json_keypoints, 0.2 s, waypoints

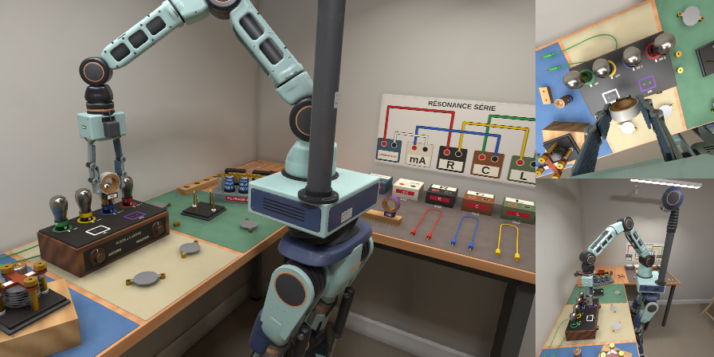R 431 337 204, 0 -1 -100, 4 -100 1, 53. Base. Camera -499 839 536, 59 -75 -30, -78 -63 3
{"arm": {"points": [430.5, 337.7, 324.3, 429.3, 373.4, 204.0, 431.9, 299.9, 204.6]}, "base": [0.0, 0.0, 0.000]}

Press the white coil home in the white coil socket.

{"arm": {"points": [424.8, 373.8, 300.8, 422.3, 404.1, 180.7, 429.3, 342.8, 180.9]}, "base": [-0.1, 0.0, 0.000]}
